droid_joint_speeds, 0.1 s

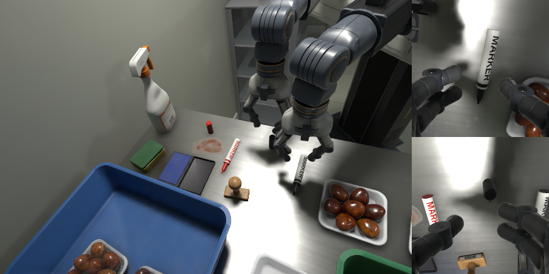R joints -37 90 184 1 -82 -98, 553 222 98, 9 10 -99, -71 70 1, 34, tips 0 -26 145, 12 25 146, -12 25 146. L joints 19 88 85 0 -88 -56, 527 331 81, -1 -1 -100, -79 61 0, 36, tips 0 27 145, 12 -26 147, -12 -26 147. Torso joints 636. Camera 765 595 545, -9 -67 -74, -93 32 -18

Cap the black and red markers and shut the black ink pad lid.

[0.01, -0.02, 0.012, 0.04, -0.04, -0.08, 0.73, 0.000, 0.000, 0.000, 0.000, 0.000, 0.000, 0.000, 0.000, 0.000, -0.02, -0.04, 0.005, 0.00, 0.02, -0.32, 0.71, 0.000, 0.000, 0.000, 0.000, 0.000, 0.000, 0.000, 0.000, 0.000, 0.000]
